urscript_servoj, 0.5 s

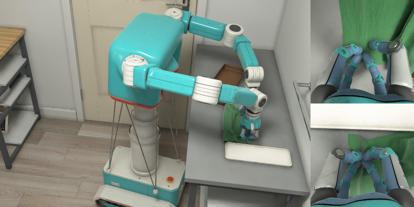R joints 99 38 -106 78 -73 62 87, 539 -153 8, 1 0 -100, -83 55 -1, 1, tips 0 -8 118, 9 0 116, 0 7 116, -11 0 118. L joints 88 22 -80 71 -92 80 -58, 509 26 12, 0 -1 -100, -56 -83 0, 22, tips 0 26 123, 9 0 123, 0 -10 123, -9 0 123. Torso joints 332. Base. Camera 514 -1454 1114, -24 76 -60, 95 32 2
servoj([1.7192, 0.6599, -1.8539, 1.3599, -1.2717, 1.0831, 1.5250]) # right
rq_move(253) # right
set_thumb([0.000, -0.008, 0.118]) # right
set_index([0.009, 0.000, 0.116]) # right
set_middle([0.000, 0.007, 0.116]) # right
set_ring([-0.011, 0.000, 0.118]) # right
servoj([1.5275, 0.3795, -1.3988, 1.2363, -1.6133, 1.4038, -1.0050]) # left
rq_move(210) # left
set_thumb([0.000, 0.026, 0.123]) # left
set_index([0.009, 0.000, 0.123]) # left
set_middle([0.000, -0.010, 0.123]) # left
set_ring([-0.009, 0.000, 0.123]) # left
set_torso([0.332])
set_base([0.000, 0.000, 0.0000])

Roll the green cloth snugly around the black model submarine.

servoj([1.7104, 0.6539, -1.8564, 1.3493, -1.2723, 1.0806, 1.5190]) # right
rq_move(255) # right
set_thumb([0.000, 0.014, 0.100]) # right
set_index([-0.021, 0.000, 0.091]) # right
set_middle([0.000, -0.021, 0.091]) # right
set_ring([0.021, 0.000, 0.088]) # right
servoj([1.5172, 0.3696, -1.4059, 1.2223, -1.6157, 1.3960, -1.0134]) # left
rq_move(255) # left
set_thumb([0.000, -0.008, 0.103]) # left
set_index([-0.033, 0.000, 0.078]) # left
set_middle([0.000, 0.032, 0.079]) # left
set_ring([0.032, 0.000, 0.079]) # left
set_base([0.000, 0.000, 0.0005])
